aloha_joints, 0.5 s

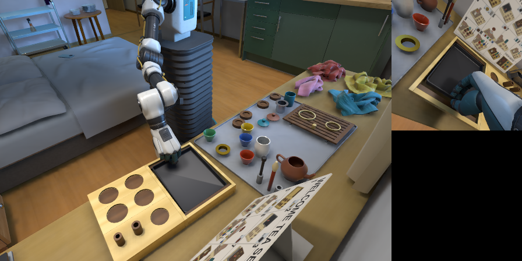R joints 44 42 48 38 -67 -13, 527 -613 44, -16 4 -99, 96 -24 -16, 0, tips 15 39 124, 23 52 124, 6 53 125, -10 43 56, -22 42 51. Torso joints 261. Base. Camera 978 -969 631, -52 57 -63, 76 65 -4
[0.774, 0.728, 0.842, 0.655, -1.164, -0.235, 0.00, 0.015, 0.039, 0.124, 0.023, 0.052, 0.124, 0.006, 0.053, 0.125, -0.010, 0.043, 0.056, -0.022, 0.042, 0.051, 0.261, 0.000, 0.000, 0.000]

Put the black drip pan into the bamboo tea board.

[0.786, 0.722, 0.817, 0.644, -1.164, -0.237, 0.05, 0.015, 0.036, 0.124, 0.023, 0.055, 0.124, 0.006, 0.056, 0.125, -0.010, 0.042, 0.056, -0.022, 0.042, 0.051, 0.261, 0.000, 0.000, 0.000]
